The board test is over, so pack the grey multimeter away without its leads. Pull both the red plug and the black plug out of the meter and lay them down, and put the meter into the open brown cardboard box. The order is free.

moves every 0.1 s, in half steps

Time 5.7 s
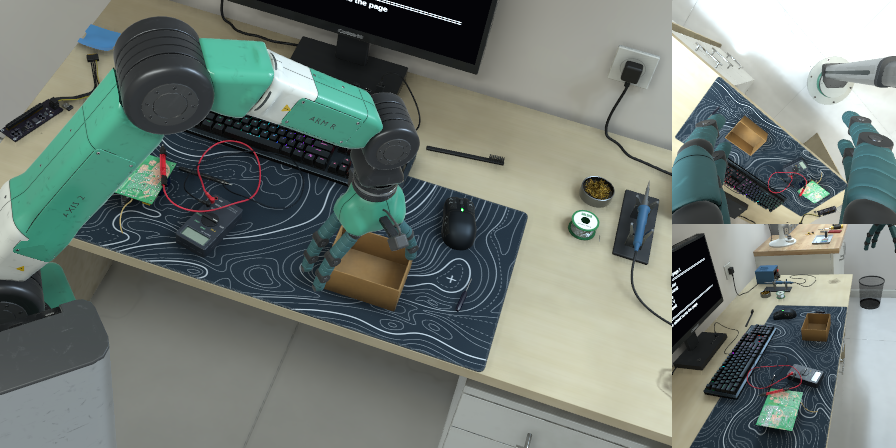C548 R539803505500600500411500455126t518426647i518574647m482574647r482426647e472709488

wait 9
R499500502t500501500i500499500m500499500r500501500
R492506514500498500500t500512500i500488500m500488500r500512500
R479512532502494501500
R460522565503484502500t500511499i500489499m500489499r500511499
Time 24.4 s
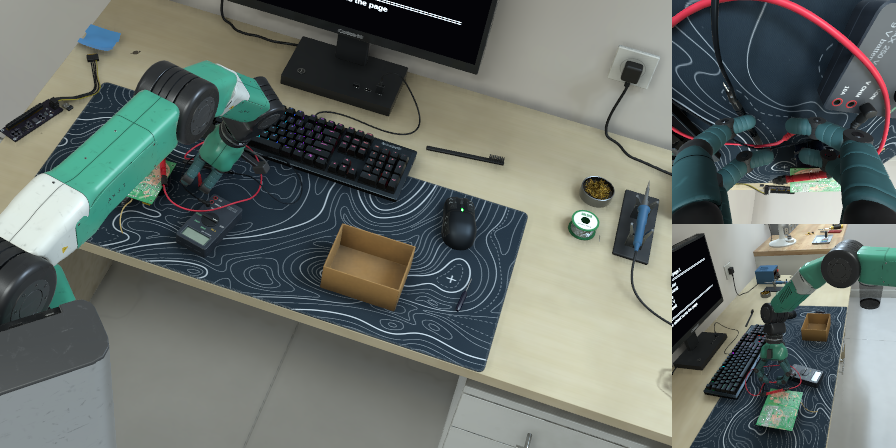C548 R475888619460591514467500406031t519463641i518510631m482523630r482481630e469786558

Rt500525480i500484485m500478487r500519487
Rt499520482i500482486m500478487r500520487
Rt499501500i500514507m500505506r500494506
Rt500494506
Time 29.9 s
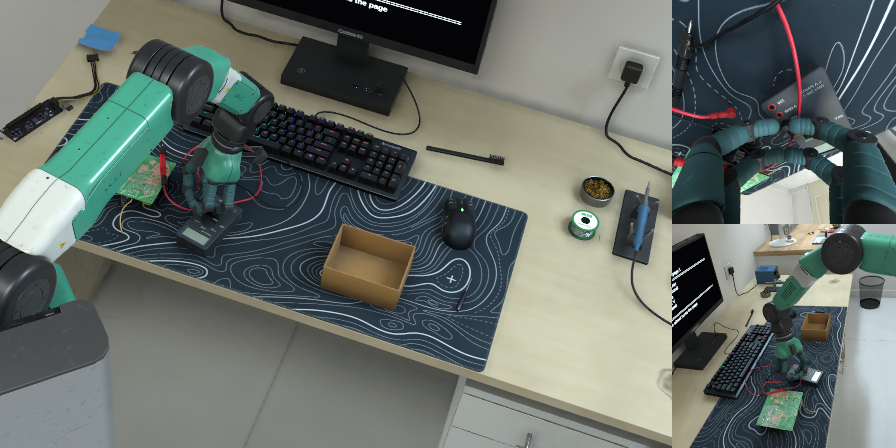C548 R476886598471595486543500410006t518489630i518511630m482506632r482494632e467776558

Rt500518488i500474481m500473476r500527476
Rt500515490i500477484m500475480r500525480
Rt500517488i500475481m500473477r500527477
R500502500t500515489i500477483m500476481r500525481
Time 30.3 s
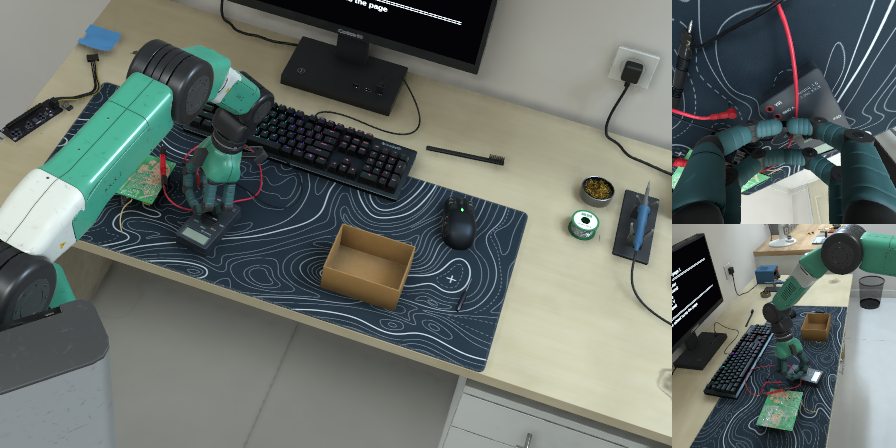C548 R476886598471595486543500410003t518491630i518510630m482505631r482495631e467776558

Rt501516489i500475482m500475480r500526480
Rm500499504r500501504
Ri500476482m500513507r500496505
Rm500513507r500495505
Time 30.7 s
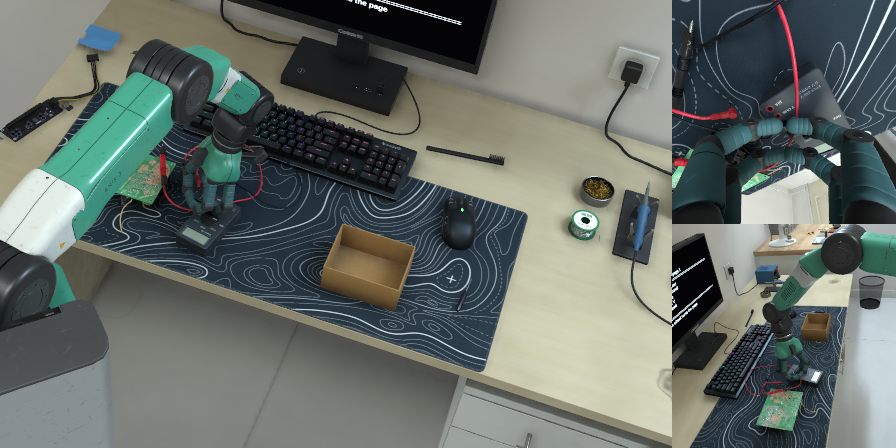C548 R476886598471595486543500410003t519492630i518510631m482507635r482494635e467776558

Rt499515489m500515506r500494505
Rm500515505
Rm500515504r500495504
Rm500516503r500495504
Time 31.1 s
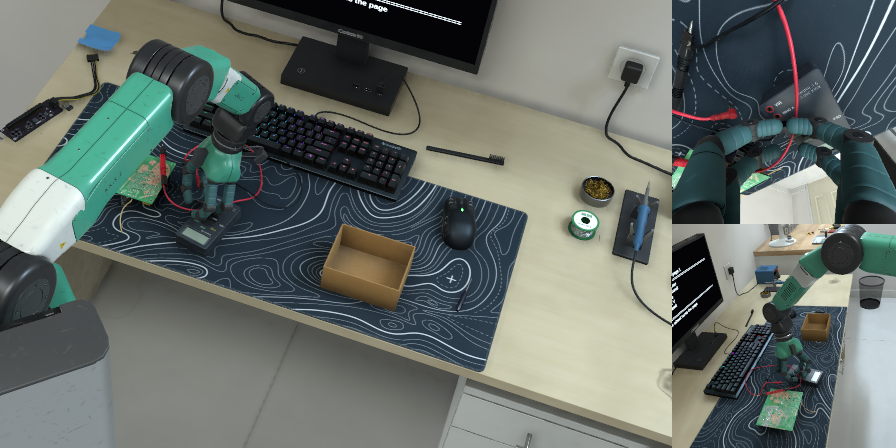C548 R476886598471595486543500410003t518491631i518510631m482526642r482488640e467776558

Rm500515503r500495504
hold
hold
Rm500511501r500495503
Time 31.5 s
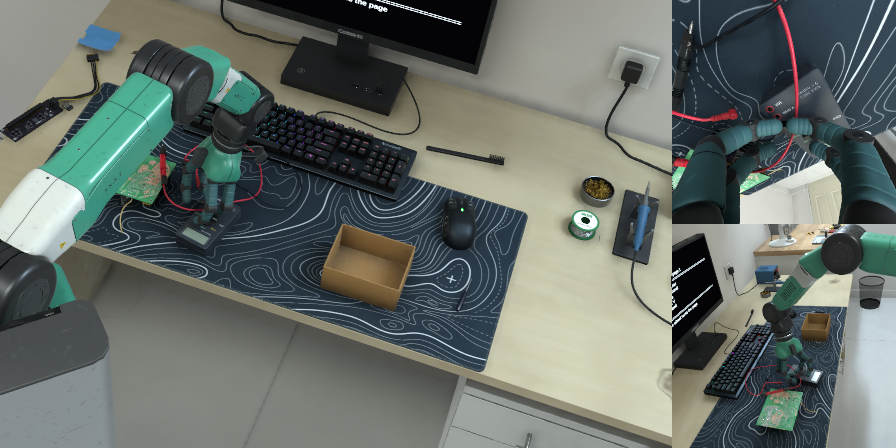C548 R476886598471595486543500410003t518491631i518510631m482537644r482483644e467776558

R498502499504500500500m500513501
R498500499510500499500m500515500
R501500498512500495500m500514500
R501502498514498496500
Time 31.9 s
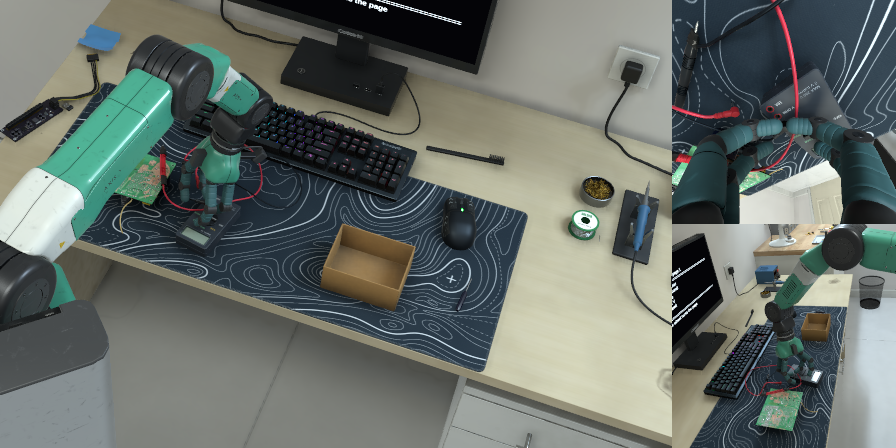C548 R476885598472596490543503410003t518491631i518510631m482544643r482479646e467772558

R500502500514498496500m500509501
R503502499515500495500
R503502499515500495500
R501502498516498496500
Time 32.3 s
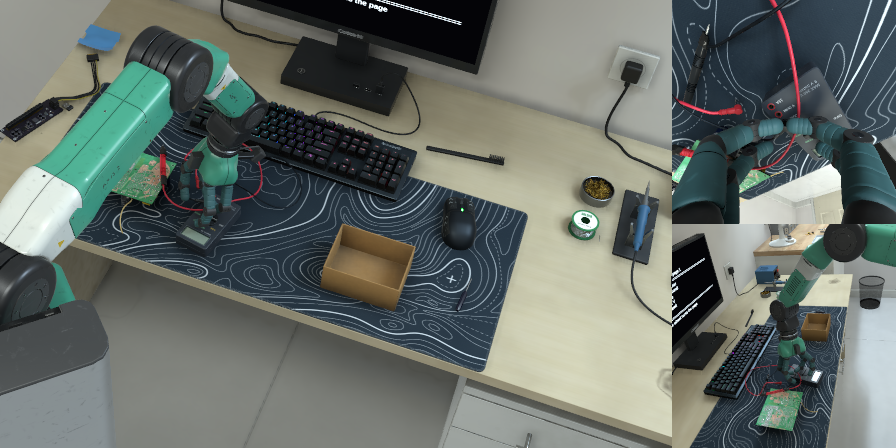C548 R476885598475597497543508410002t518492632i518510631m482545643r482479646e467768557

R501502498517498494500
R501502498517498494500
R501504498516500496500
R503504499514500496500
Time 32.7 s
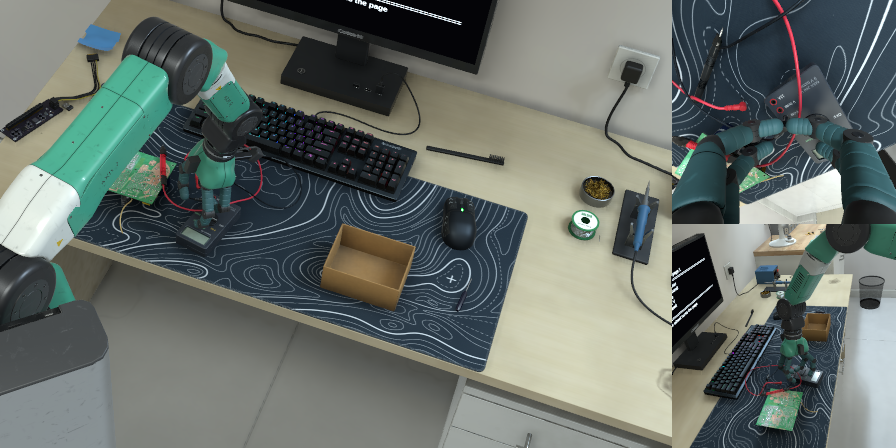C548 R476884598478597506544515411002t518492632i518510631m482545643r482479646e466763555

R503506499511500497500
hold
hold
hold
